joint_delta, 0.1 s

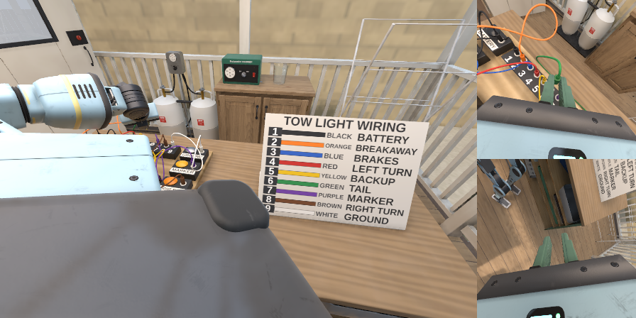R joints 75 75 -25 109 -63 94 74, 421 -347 1113, 10 58 -81, 57 63 52, 21. L joints 96 136 -90 112 47 -60 85, 108 810 1015, 2 74 -67, 100 -2 1, 11. Torso joints 437. Base. Head 63 39. Camera 136 77 1359, 35 69 -63, 89 -45 0

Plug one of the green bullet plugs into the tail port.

R501500500500500501501500 L518493441494457544522489 E499500
